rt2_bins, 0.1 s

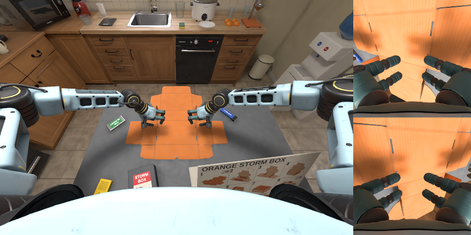R 459 -101 89, 1 41 -91, 0 91 41, 39, tips 19 -28 112, 19 28 112, -19 28 112, -19 -28 112. L 459 103 87, 1 -41 -91, 0 91 -41, 39, tips 19 28 112, 19 -27 112, -19 -27 112, -19 27 112. Base. Head 0 57. Camera 125 0 661, 54 0 -84, 0 -100 0

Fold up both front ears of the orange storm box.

0 115 119 123 124 128 126 166 128 128 128 128 128 128 128 128 128 128 128 128 115 136 123 132 128 127 166 128 128 128 128 128 128 128 128 128 128 128 128 128 128 128 128 128
